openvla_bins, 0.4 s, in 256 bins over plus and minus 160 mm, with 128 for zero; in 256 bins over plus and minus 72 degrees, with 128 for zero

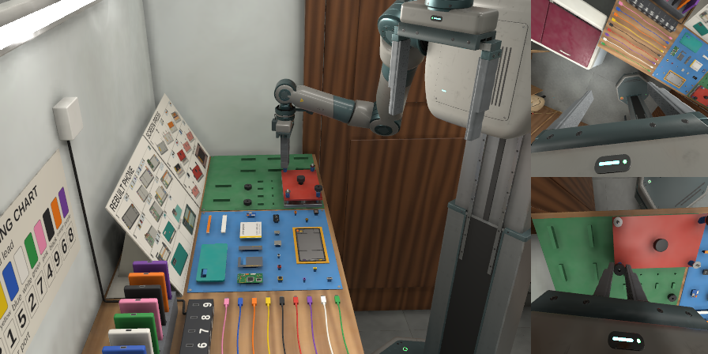R 69 -52 1784, 1 89 46, -16 45 -88, 26. L 257 -91 781, 2 89 46, -62 -35 70, 128. Base. Camera 843, -2 -89 -46

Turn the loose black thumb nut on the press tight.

128 128 128 129 194 162 42 128 128 128 128 128 128 255 128 128 128
